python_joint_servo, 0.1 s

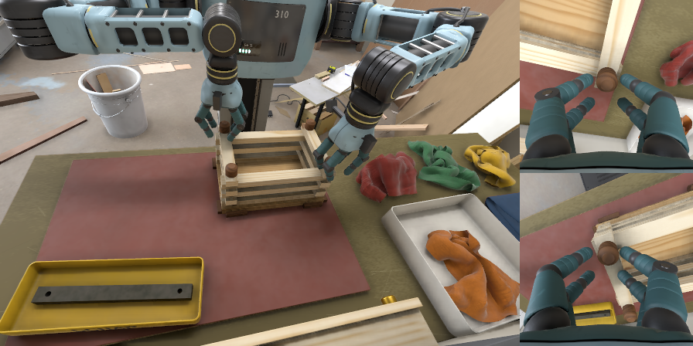R joints 94 49 -84 133 -82 95 -168, 328 -124 160, 0 0 -100, 29 96 0, 33, tips 18 -25 131, 19 25 131, -19 24 131, -19 -25 131. L joints 104 36 -99 101 -79 88 168, 466 117 159, 0 0 -100, -25 97 0, 33, tips 19 25 131, 19 -24 131, -19 -24 131, -19 24 131. Torso joints 662. Base. Camera 790 -162 551, -62 20 -76, 17 98 12
right.servo_j([1.642, 0.853, -1.457, 2.328, -1.423, 1.657, -2.935])
right.gripper.move(0.033)
right.move_thumb(0.018, -0.025, 0.131)
right.move_index(0.019, 0.025, 0.131)
right.move_middle(-0.019, 0.024, 0.131)
right.move_ring(-0.019, -0.025, 0.131)
left.servo_j([1.821, 0.636, -1.723, 1.761, -1.381, 1.531, 2.930])
left.gripper.move(0.033)
left.move_thumb(0.019, 0.025, 0.131)
left.move_index(0.019, -0.024, 0.131)
left.move_middle(-0.019, -0.024, 0.131)
left.move_ring(-0.019, 0.024, 0.131)
torso.move(0.662)
base.move(0.000, 0.000, 0.000)

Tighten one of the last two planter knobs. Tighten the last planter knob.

right.servo_j([1.641, 0.850, -1.458, 2.326, -1.425, 1.657, -2.932])
right.move_thumb(0.018, -0.024, 0.131)
right.move_index(0.019, 0.024, 0.131)
left.servo_j([1.820, 0.635, -1.723, 1.760, -1.380, 1.531, 2.926])
left.move_middle(-0.019, -0.023, 0.131)
